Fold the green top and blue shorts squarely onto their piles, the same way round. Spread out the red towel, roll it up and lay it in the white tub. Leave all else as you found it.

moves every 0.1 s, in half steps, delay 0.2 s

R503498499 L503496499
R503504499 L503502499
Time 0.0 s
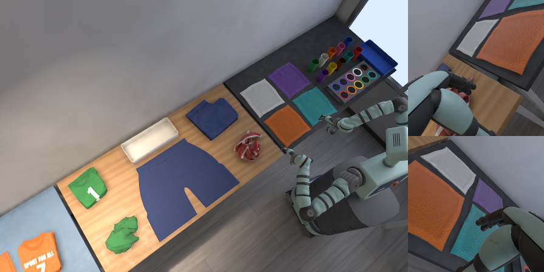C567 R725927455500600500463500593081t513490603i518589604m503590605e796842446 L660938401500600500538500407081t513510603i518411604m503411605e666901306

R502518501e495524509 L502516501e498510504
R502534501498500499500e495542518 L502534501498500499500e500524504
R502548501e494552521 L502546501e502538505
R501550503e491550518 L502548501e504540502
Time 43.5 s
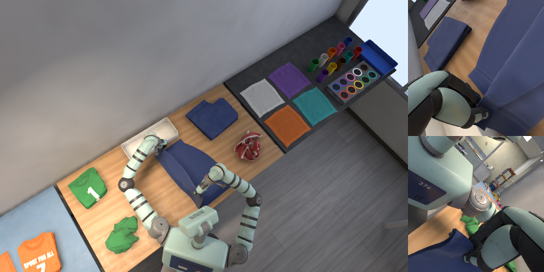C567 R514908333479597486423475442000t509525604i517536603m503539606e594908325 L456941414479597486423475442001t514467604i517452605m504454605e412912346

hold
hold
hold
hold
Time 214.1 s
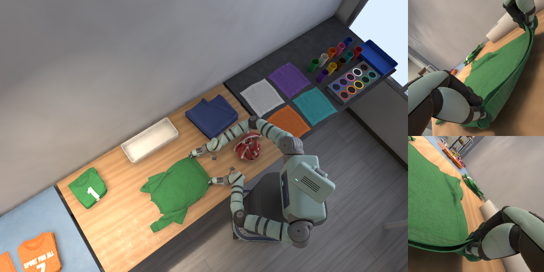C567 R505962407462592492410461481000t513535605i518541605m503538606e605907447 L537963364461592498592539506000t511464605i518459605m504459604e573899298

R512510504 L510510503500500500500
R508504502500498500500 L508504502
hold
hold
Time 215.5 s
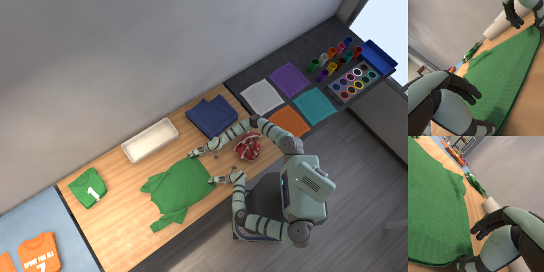C567 R508964409464593492409464480046t513510605i518569605m504568606e606906449 L540964366464593497593536507045t513490605i518431606m503433606e575903299

R511488505500502496500 L511490505500500496500t500499500
R516486508500500496500 L515488510500500496500
R518486509502500496500 L517486511500500496500
R518486509502500496500 L518486509500500496500
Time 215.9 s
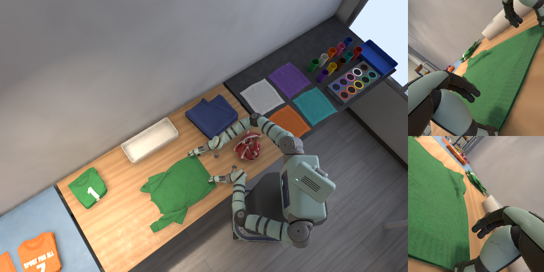C567 R509963410467594493408466480051t513508605i518571605m504571605e606903450 L542963367466594497594534507051t513493605i518429606m503429605e575902299

R516486508500500496500 L518486509502500496500
R513482509501500494500 L516482508502500496500e503506504
R509466505501502494500 L510468503501504494500e498506490
R502452501502504492500 L502452496499508493500
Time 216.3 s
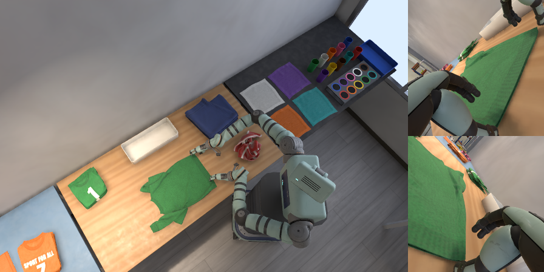C567 R513960413470595494407470480051t513508605i518571605m504571605e608898454 L545960370470595498595530507050t513492604i518429606m503429605e576903301

R496444498502504492500 L501446494500508491500
R497444496502504492500 L501446494500508491500
R498444499503504490500 L501444494501508494500
R498448499502504492500 L501446494501508494500e481472484
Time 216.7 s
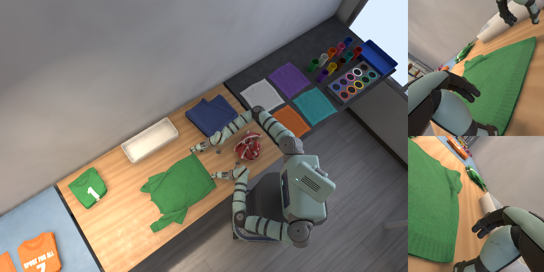C567 R513952414475597495405474482051t513508605i518571605m504571605e606891456 L546952370475597499597525503050t513492604i518429606m503429605e574901297

R499466497500502496500 L502466496
R502486496 L501488498499502497500
hold
hold
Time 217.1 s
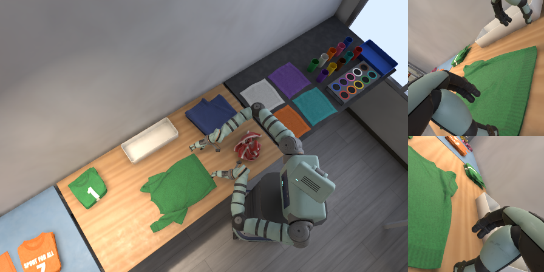C567 R513942414480598497403480484051t513508605i518571605m504571605e604883457 L546942369480598500598520497050t513492604i518429606m503429605e570896294

R498492490501500498500 L485494472501502498500
R494486481502500496500 L466492447499504497500
R492486476503500495500 L458492436500504496500
R492486476 L457492438500506496500
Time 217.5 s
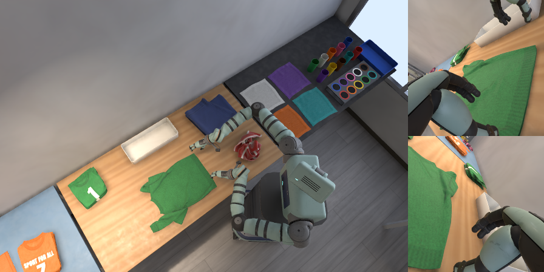C567 R512942413481598497403481484051t513508605i518571605m504571605e604883457 L545942367481598500598519496050t513492604i518429606m503429605e569896291

R493486479500502496500 L461492440500506496500e488476440
R492486480500502496500 L462492443500504496500
R492486480500500496500 L460492442498504495500
R492486480500500496500 L459492439498506495500
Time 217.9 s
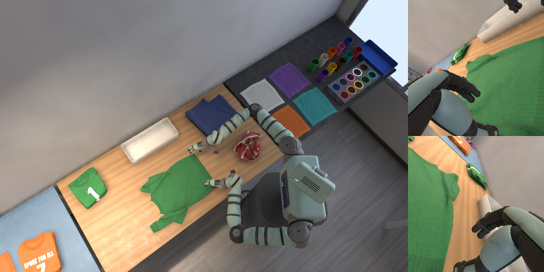C567 R510939409484599498403484484051t513508605i518571605m504571605e600882454 L535941354484599501598516492050t513492604i518429606m503429605e566892276

R493486479502500496500 L461490440500506496500
R492486476502500496500 L461490440500504496500
R493486479501502494500 L459492439499504497500
R492486480 L460492442499506497500e505478455
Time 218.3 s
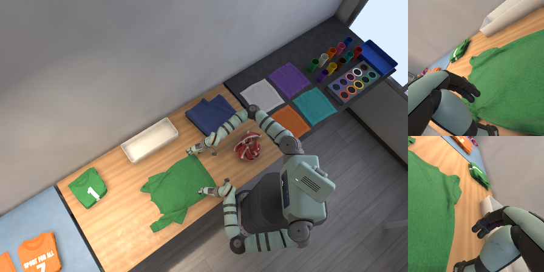C567 R508937405488599498402488484051t513508605i518571605m504571605e596881452 L526939341488599501599512488050t513492604i518429606m503429605e566888264

R492486480502500496500 L460492442500506496500
R493486479502500496500 L461492440500504496500
R493486479500500496500 L459492439500504496500
R492486480500500496500 L460490442500506496500
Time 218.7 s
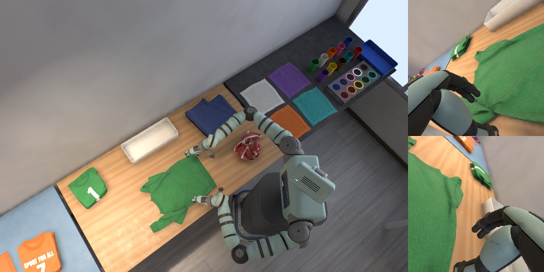C567 R506935400492600499401492485051t513508605i518571605m504571605e591881448 L515938326492600501598508484050t513492604i518429606m503429605e568883251

R493486479500502496500 L460490442500506496500
R493486479500502496500e479490480 L461492440498506495500
R492488480502500496500 L461492440
R492486480502500496500 L460490442499504497500
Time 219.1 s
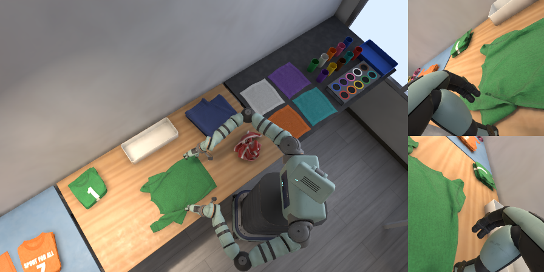C567 R504933396495600499401495486051t513508605i518571605m504571605e588880445 L507937315495600501598505480050t513492604i518429606m503429605e569881245

R494486481500500496500 L460492442500506496500
R495488479500500496500 L463492445500506496500
R497490487 L479494467
hold
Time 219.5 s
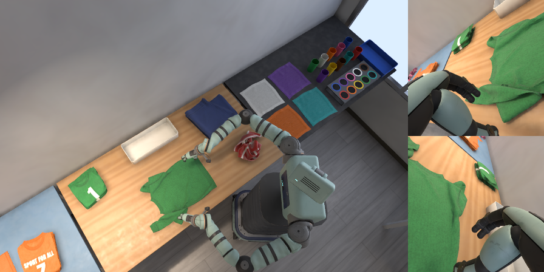C567 R502930392499600500401499486051t513508605i518571605m504571605e584878441 L498936302499600501597501476050t513492604i518429606m503429605e571879241

R504496502500500500500 L503496499
R504498502
hold
hold
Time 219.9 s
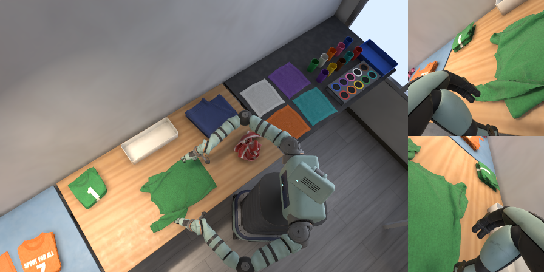C567 R501929390500600500401500486051t513508605i518571605m504571605e583877440 L495936297500600500597500475050t513492604i518429606m503429605e571878240

L504498502
R502498501 L503498504
hold
hold
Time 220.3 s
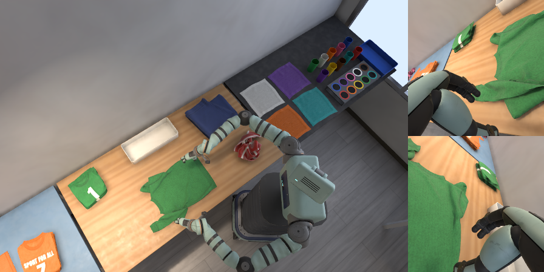C567 R501930390500600500401500486051t513508605i518571605m504571605e583877440 L495936298500600500597500475050t513492604i518429606m503429605e571878241

hold
B500501499
B501505495
B504512490
B506519484
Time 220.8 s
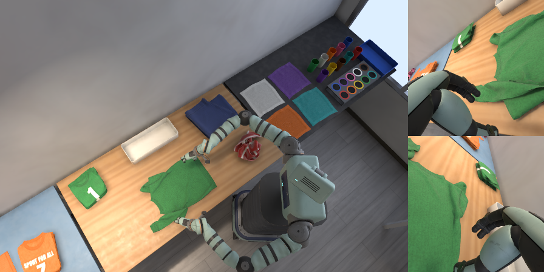C567 R501930391500600500401500486051t513508605i518571605m504571605e583878440 L495936298500600500597500474050t513492604i518429606m503429605e571878241

B507524479
B509530474
B511536469
B513541464
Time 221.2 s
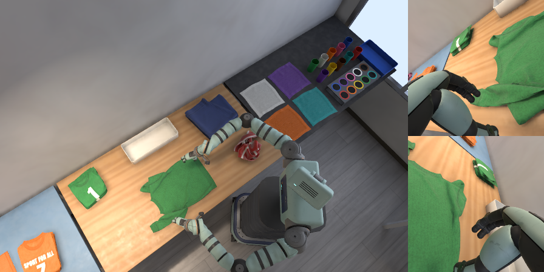C567 R502930390500600500400500492051t513508605i518571605m504571605e585878435 L490936298500600500595500469050t513492604i518429606m503429605e564879237

B515545460
B517549456
B518553453
B519557450
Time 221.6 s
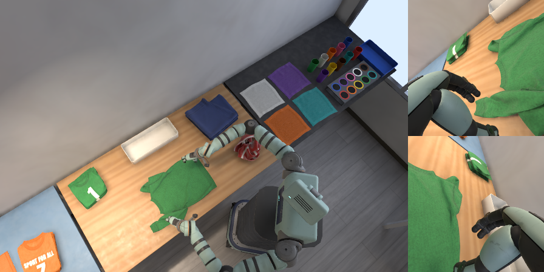C567 R502930389500600500400500503051t513508605i518571605m504571605e590878425 L480936299500600500591500458050t513492604i518429606m503429605e548879230

B520561446
B521563444
L502498496 B522565443
B523566442
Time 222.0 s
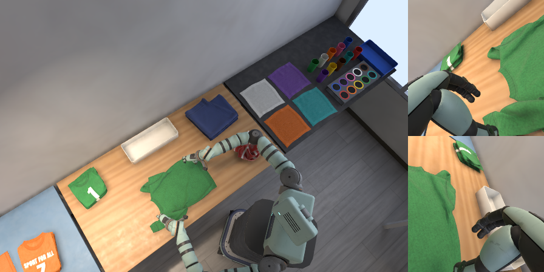C567 R503930387500600500402500521051t513508605i518571605m504571605e596878405 L465936302500600500582500443050t513492604i518429606m503429605e516879222

B524567441
B524568440
B524568440
B523566441
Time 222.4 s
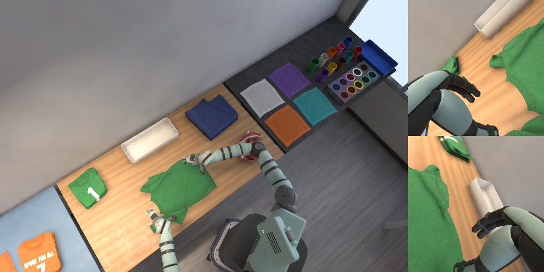C567 R502930385500600500407500536051t513508605i518571605m504571605e597878390 L451936307500600500572500430050t513492604i518429606m503429605e493879220

B522565442
B522564443
B521561446
B520558449
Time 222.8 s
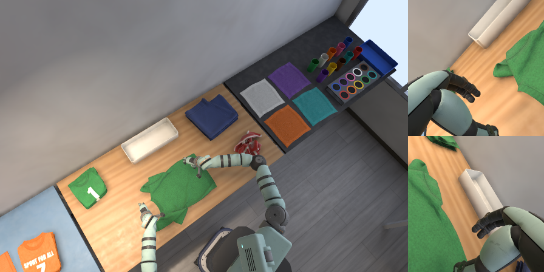C567 R502930383500600500415500553051t513508605i518571605m504571605e597878371 L438936316500600500558500418050t513492604i518429606m503429605e463879223

B518555452
B517551455
B516547458
B514542463
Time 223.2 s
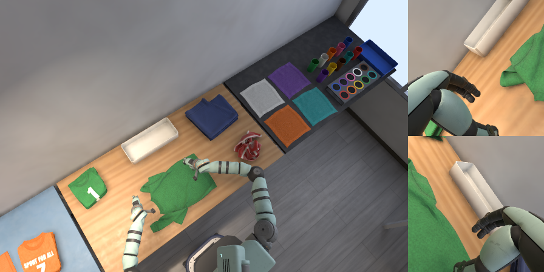C567 R501930381500600500424500565051t513508605i518571605m504571605e593878354 L427936325500600500544500410050t513492604i518429606m503429605e437879230

B512537467
B510532472
B508526477
B506520482
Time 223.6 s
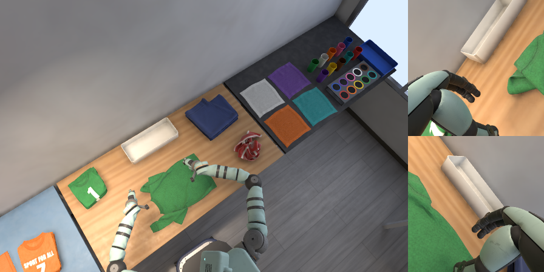C567 R500930380500600500432500573051t513508605i518571605m504571605e588878342 L421936333500600500534500406050t513492604i518429606m503429605e419878237

B504514488
B502508493
hold
hold
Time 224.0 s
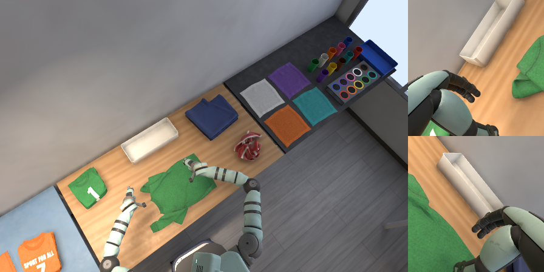C567 R500930380500600500436500577051t513508605i518571605m504571605e586878337 L418936336500600500529500404050t513492604i518429606m503429605e410878241

hold
hold
hold
hold
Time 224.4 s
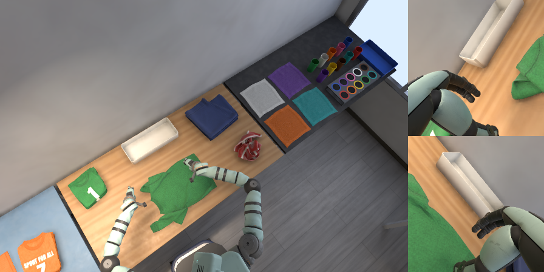C567 R501930380500600500436500577051t513508605i518571605m504571605e586878336 L419936337500600500529500404050t513492604i518429606m503429605e410878242

hold
hold
hold
hold
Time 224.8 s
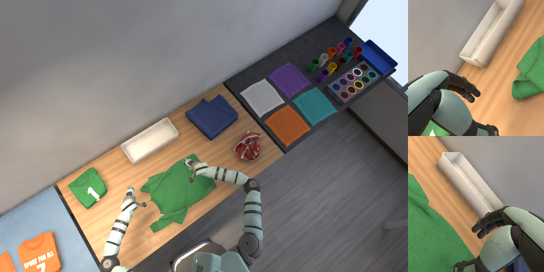C567 R501930380500600500436500577051t513508605i518571605m504571605e586878336 L419936336500600500529500404050t513492604i518429606m503429605e410878242

R501496498 L501496498
Re496506503 Le498506504
R501494498
Re499510506 L501496498e494510504
Re501512507 L501492498e492512503
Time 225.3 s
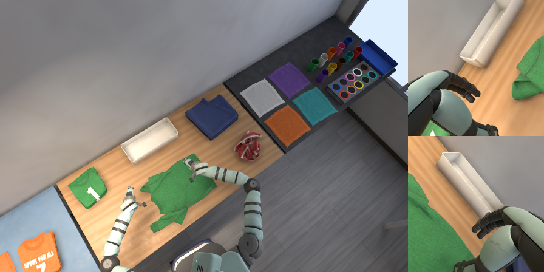C567 R501930380500600500436500577051t513508605i518571605m504571605e586878336 L419936337500600500529500404050t513492604i518429606m503429605e410879242

R502496496e500518509 Le490516502
Re500516509 L501492498e490514502
Re500518509 L500494496e489518504
Re499518511 Le488518505
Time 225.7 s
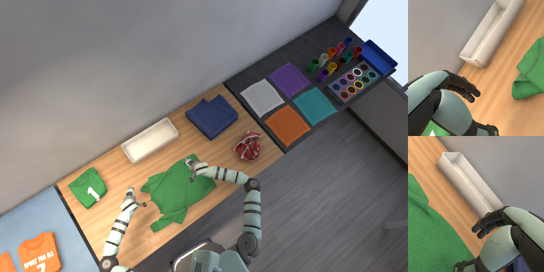C567 R501930380500600500436500577051t513508605i518571605m504571605e587880338 L419936337500600501529500404050t513492604i518429606m503429605e408881242

R501494498e500520513 Le488520505
Re500524513 Le487522507
Re500524513 Le487524507
Re498524513 Le487524507
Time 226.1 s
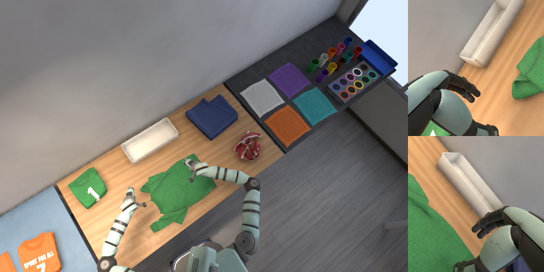C567 R501930380500600500436500577051t513508605i518571605m504571605e588885341 L419936336500600500529500404050t513492604i518429606m503429605e404886242

Re498524513 Le487524507
Re497526514 Le489524508
Re495528513 Le488526510
Re495528513 L501494498e488528510
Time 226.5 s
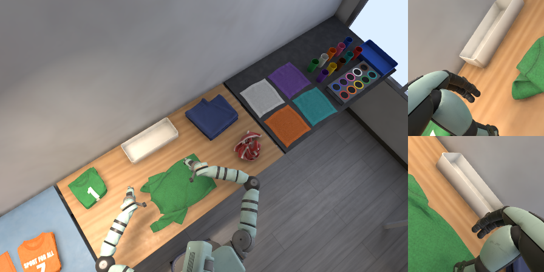C567 R501929380500600500436500577051t513508605i518571605m504571605e588889343 L419936336500600500529500404050t513492604i518429606m503429605e401890242

Re495528513 Le490528511
Re494528512 Le490526511
Re493528514 Le490526511
Re493530514 L502498496e489530512
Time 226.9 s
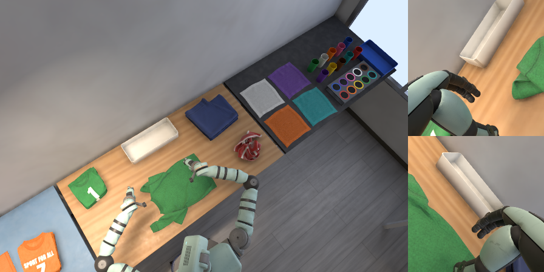C567 R501929380500600500436500577051t513508605i518571605m504571605e588895346 L419935337500600501529501404050t513492604i518429606m503429605e399895244

Re490534515 Le491534513
R501496498e491530513 Le491530513
R501498498e492524512 L501496498e494524512
Re490522511 Le496522512
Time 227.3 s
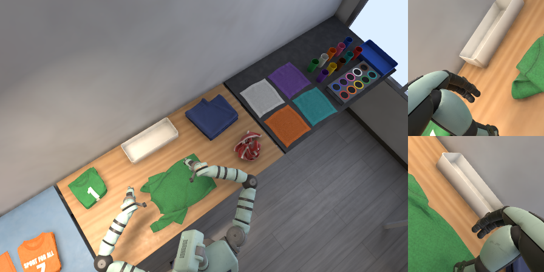C567 R501929380500600500436500577051t513508605i518571605m504571605e588901348 L419936336500600500529500404050t513492604i518429606m503429605e396902245

Re491518509 L501498498e497516510
R502500496 Le497516510
hold
R500500500
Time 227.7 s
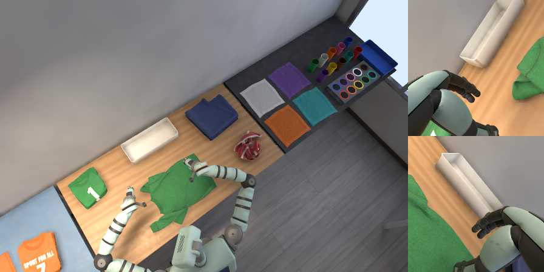C567 R501929380500600500436500577051t513508605i518571605m504571605e587905350 L419935336500600501529501404050t513492604i518429606m503429605e395905246

hold
hold
hold
hold
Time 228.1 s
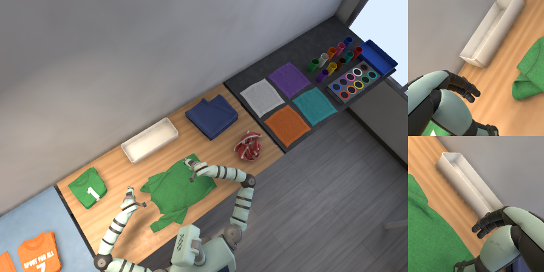C567 R501929380500600500436500577051t513508605i518571605m504571605e587906351 L419935336500600501529501404050t513492604i518429606m503429605e394906247

hold
L509516513500502500500t500504500i500496500m500496500
L515532528t500510500i500491500m500491500
L514536534500502500500t500511500i500490500m500490500
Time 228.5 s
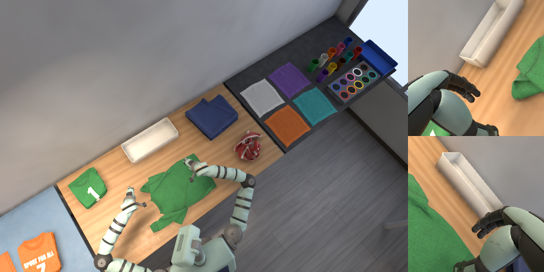C567 R501930380500600500436500577051t513508605i518571605m504571605e587906351 L419936336500600500529500404050t513492604i518429606m503429605e394906247

L516536535500504500500
L517538533500504500500
L518536531502504501500
L516536530502504501500
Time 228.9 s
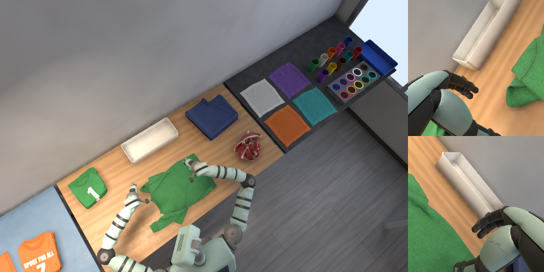C567 R501930380500600500436500577051t513508605i518571605m504571605e587906351 L422944344500600500527500404070t513502605i518419606m503419606e397911254

L515536532
L517536533500502500500
L516536530500504500500
L509532518
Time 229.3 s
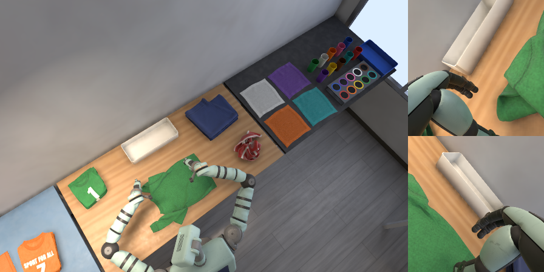C567 R501930380500600500436500577051t513508605i518571605m504571605e587906351 L426953352500600500524500403072t513503604i518419606m503419605e401917263

R499496497 L503524504
L501522498
L500524496
L502524496
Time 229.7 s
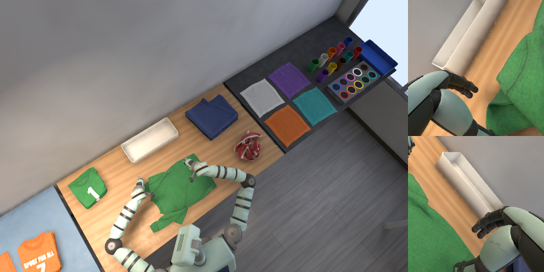C567 R501930380500600500436500577051t513508605i518571605m504571605e587906351 L427960356500600500523499403072t513503604i518419606m503419605e402920265

L501522498
L501522498
L501520498
L501512498
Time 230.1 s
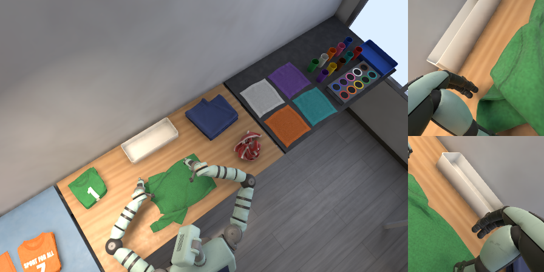C567 R501930380500600500436500577051t513508605i518571605m504571605e587906351 L427966356500600500523500403072t513503604i518419606m503419605e402924265

hold
hold
hold
hold
